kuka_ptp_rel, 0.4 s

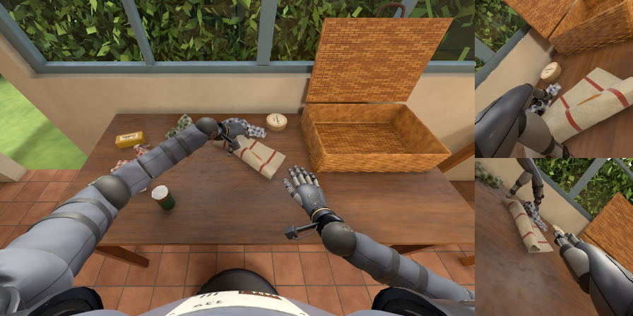R joints -9 53 -39 134 -22 -56 69, 403 -202 82, 38 3 -93, 92 8 38, 30, tips 55 104 74, 26 143 97, 4 153 102, -18 145 98, -40 123 85. L joints 51 19 -60 77 45 -48 7, 636 -7 101, 13 -11 -98, -73 66 -17, 96, tips 15 11 123, 21 -102 125, 4 -104 125, -13 -105 122, -28 -103 103. Torso joints 759. Base. Head 0 52. Camera 125 0 663, 62 0 -79, 0 -100 0

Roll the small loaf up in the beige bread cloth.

R: PTP_REL {A1 -0.06, A2 0.04, A3 0.04, A4 0.00, A5 -0.04, A6 0.05, A7 0.05}
R: GRIP(29.8)
L: PTP_REL {A1 0.00, A2 -3.23, A3 -1.16, A4 -6.57, A5 2.50, A6 3.79, A7 -5.13}
